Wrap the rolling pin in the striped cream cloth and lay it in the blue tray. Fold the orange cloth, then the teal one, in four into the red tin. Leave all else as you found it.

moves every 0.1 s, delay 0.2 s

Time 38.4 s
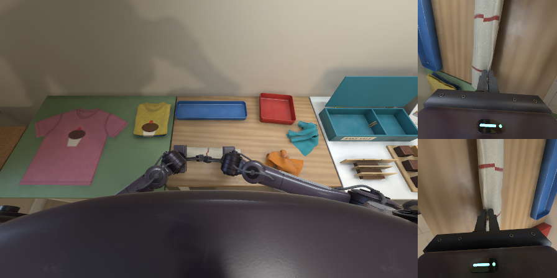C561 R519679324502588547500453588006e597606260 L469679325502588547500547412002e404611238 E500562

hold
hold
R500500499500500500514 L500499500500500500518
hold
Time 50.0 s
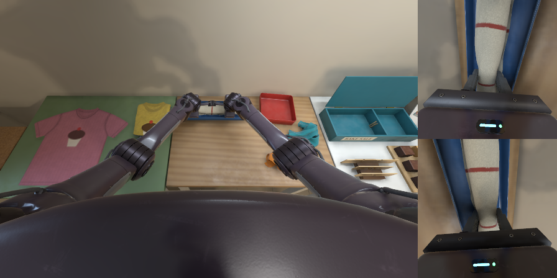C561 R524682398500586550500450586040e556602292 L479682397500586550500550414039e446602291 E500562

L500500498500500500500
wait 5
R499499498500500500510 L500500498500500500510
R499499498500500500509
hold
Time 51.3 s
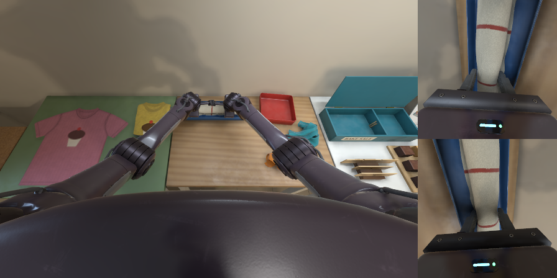C561 R523682398500586550500450586048e556602292 L479682398500586550500550414049e447602291 E500562

hold
L499502496
R501491493 L499493491
R501478486 L499481484e487516482
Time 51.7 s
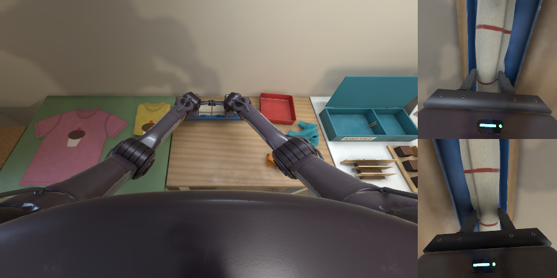C561 R523682398500586550500450586048e556602292 L479682398500586550500550414049e447602291 E500562

R502468477500500500500 L501470476500500500497
R505466468 L504467467499501500500
R511473462498501500500 L509475460498501500500
R516484459497501501500 L514487456496501501500
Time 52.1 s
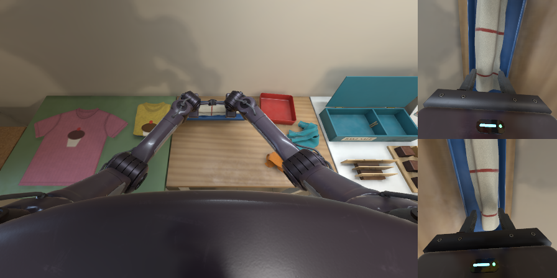C561 R524671388500587550500450587049e566608281 L480671388501587549499549413049e439610280 E500562

R518491458497501501500 L517495454495502501500
R519493458496502501500 L519496453495503501500
R519492457496502501500 L518496452495502501500
R519492456496502500500 L517496453495502501500
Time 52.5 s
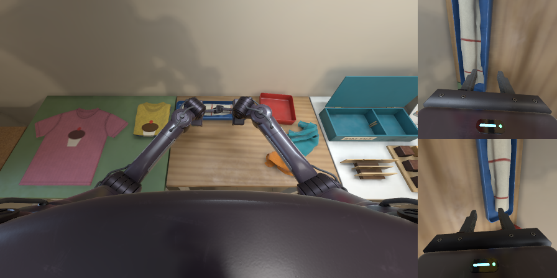C561 R532665370500589546503454589049e574614266 L487667368501590544496544410046e435616269 E500562

R519492456496501500500 L517496453495502501500
R519492457496501501500 L517496453495502501503
R518492457496502501500 L518496453495502501500
R518493456496502501500 L518495453495502501500
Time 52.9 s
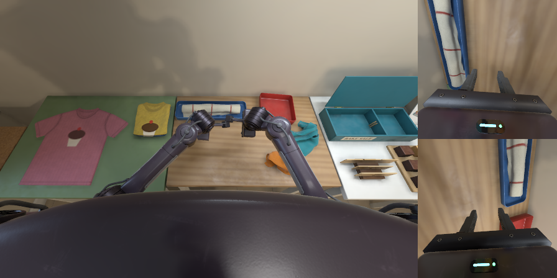C561 R541661351500591541505459591049e575618249 L495665348501593537493537407046e432619261 E500562

R518493456497502501500 L517495454495502501500
R517493458497502500500 L516496454495502501500
R514494464496501500500 L514496461496502501500
R510496473 L510497471497502501500
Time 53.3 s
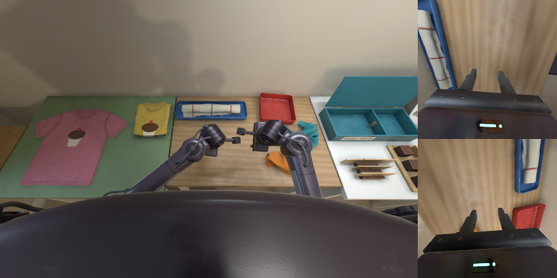C561 R549658333500593537508463592049e567620230 L503663328500595530489530405049e431620256 E500562

R505498485498501500500 L505499485
R502500495499501500500 L502500495
R500500499
hold
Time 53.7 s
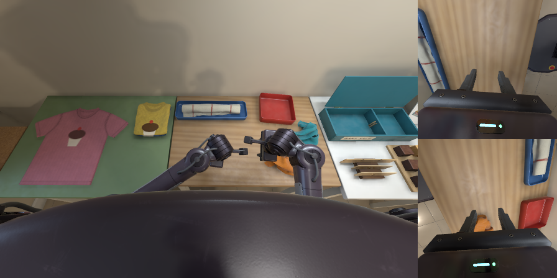C561 R552656326500594535509465593049e559620225 L506663320500596528487528405049e431620255 E500562

hold
hold
hold
R498500499 L498499499
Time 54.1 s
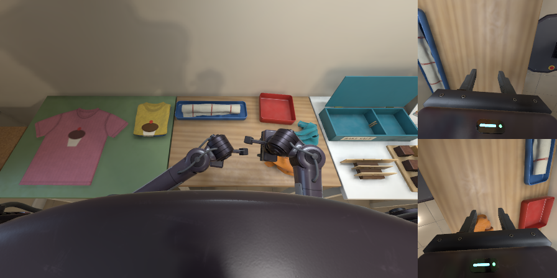C561 R552656326500594535509466593049e559620224 L506663320500596528487528405049e431620255 E500562

hold
hold
hold
B500497500
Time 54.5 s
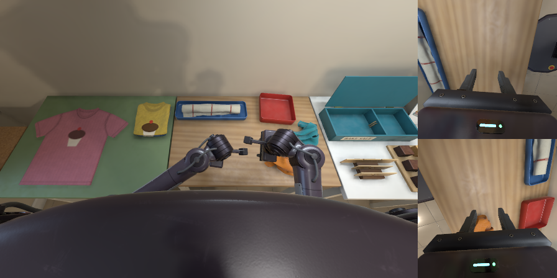C561 R552657326500594534509466593049e559620224 L506663320500596528487528405049e430620255 E500562

B500491500
B500482500
L503499499500500500500 B499473500
B499466500
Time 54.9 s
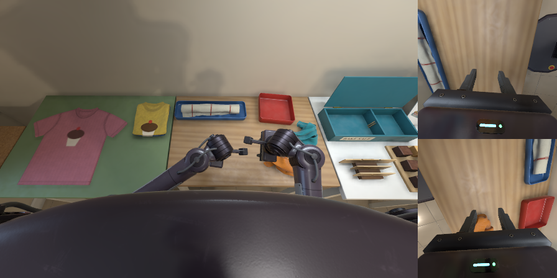C561 R552656326501594534509466593049e561620224 L506663320500596528487528405049e432620255 E500562

B500459500
B500453499
B499448499
B499444500
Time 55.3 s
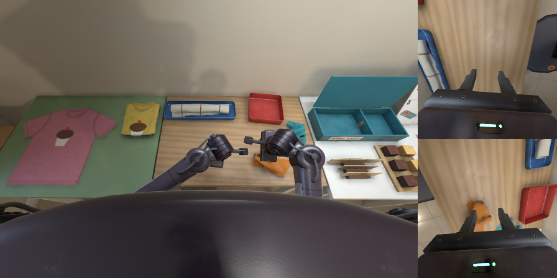C561 R552657326500594535509466593049e560620224 L506663320500596528487528405049e431620255 E500562

B499441500
B499439500
L500500499 B500439499
B500440499
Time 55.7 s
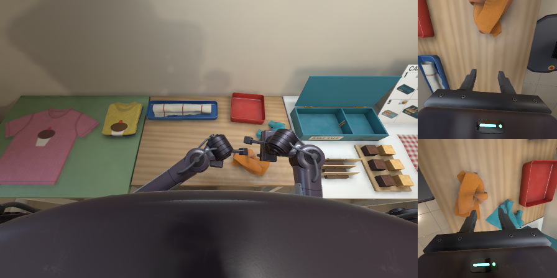C561 R552657326500594535509466593049e559620224 L506663320500596528487528405049e431620255 E500562

B499442500
B499444500
B500448500
B500453500
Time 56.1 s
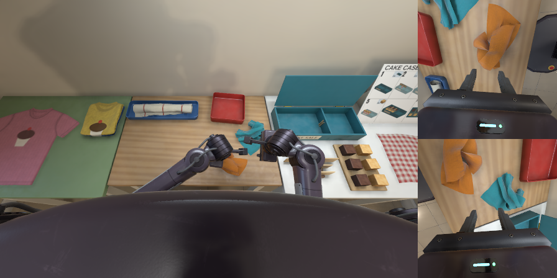C561 R552657326500594534509466593049e559620224 L505663320500596528487528405049e430620255 E500562

B499460500
B499466499
B500474499
B500482500
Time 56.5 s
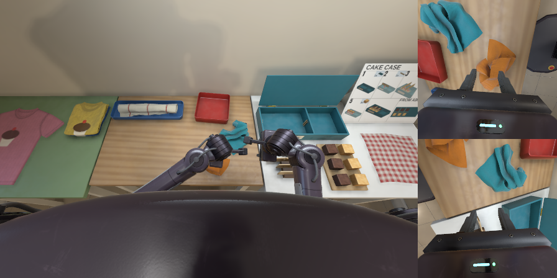C561 R551657326500594534509466593049e558620224 L505663320500596528487528405049e429620254 E500562

B500490500
hold
hold
hold
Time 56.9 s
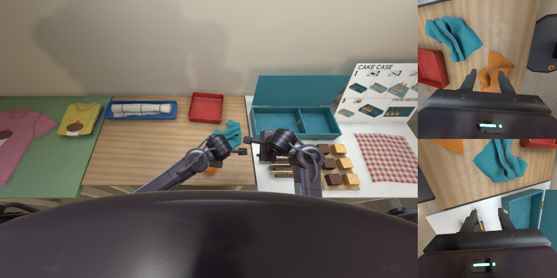C561 R551657326500594534509466593049e559620224 L505663320500596528487528405049e429620254 E500562

hold
hold
hold
hold
